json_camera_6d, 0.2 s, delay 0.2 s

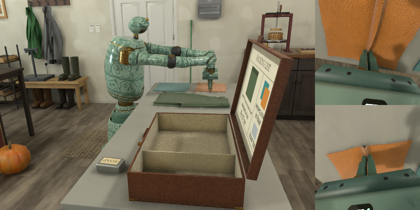R 392 -127 2020, 7 92 39, -98 0 19, 4. L 429 -187 2196, 4 97 24, -98 -1 20, 4. Base. Camera 546, -4 -95 -31
{"right": {"position": [0.392, -0.127, 2.020], "rotation": [-0.171, 0.396, -0.902, -0.983, -0.003, 0.185], "gripper": 0.004}, "left": {"position": [0.429, -0.187, 2.196], "rotation": [-0.200, 0.245, -0.949, -0.979, -0.013, 0.203], "gripper": 0.004}, "base": [0.000, 0.000, 0.000]}

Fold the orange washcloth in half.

{"right": {"position": [0.390, -0.171, 2.004], "rotation": [-0.166, 0.394, -0.904, -0.977, 0.060, 0.206], "gripper": 0.003}, "left": {"position": [0.428, -0.230, 2.182], "rotation": [-0.204, 0.239, -0.949, -0.974, 0.046, 0.221], "gripper": 0.002}, "base": [0.000, 0.000, 0.000]}
